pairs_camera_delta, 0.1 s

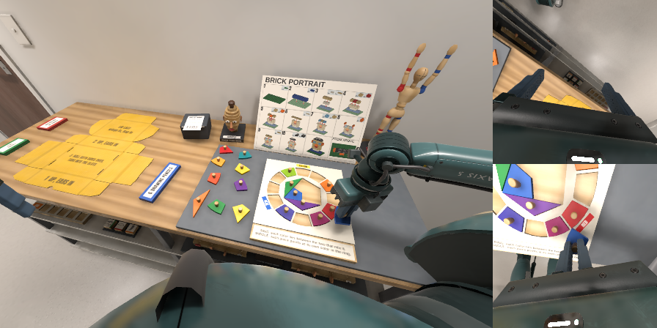R 259 127 488, -1 71 71, 98 -12 13, 11. L -455 92 321, 0 71 71, -97 17 -17, 110. Base. Camera 534, 0 -71 -71

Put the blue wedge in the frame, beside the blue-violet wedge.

R: position x=-65 y=-28 z=+19 rotation rx=-0.4 ry=-12.0 rz=-9.2 grip=-11 | L: position x=+0 y=+0 z=+0 | base forward=+0 left=+0 turn_left=+0.0
